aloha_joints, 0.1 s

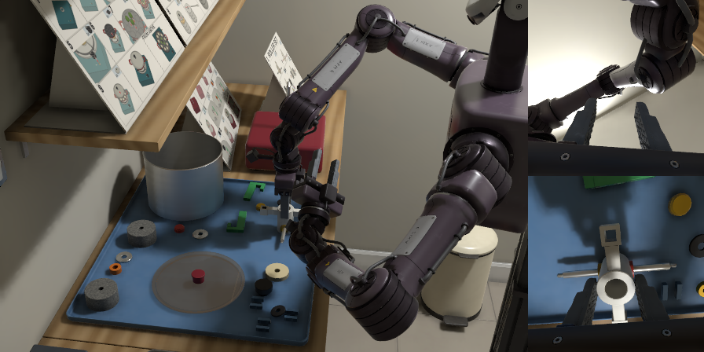R joints 111 6 -128 86 -55 23 -21, 505 -25 74, -1 0 -100, 21 -98 0, 41. L joints 45 64 -89 117 39 49 28, 391 48 278, 8 -86 50, 69 41 59, 42. Torso joints 764. Base. Camera 99 1273 1008, 29 -80 -52, -94 -34 1
[0.788, 1.120, -1.560, 2.038, 0.676, 0.862, 0.490, 0.39, 1.929, 0.099, -2.238, 1.509, -0.961, 0.394, -0.368, 0.38, 0.764, 0.000, 0.000, 0.000]

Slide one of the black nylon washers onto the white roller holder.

[0.788, 1.121, -1.561, 2.040, 0.674, 0.861, 0.487, 0.39, 1.992, 0.151, -2.220, 1.592, -0.982, 0.406, -0.390, 0.29, 0.764, 0.000, 0.000, 0.000]
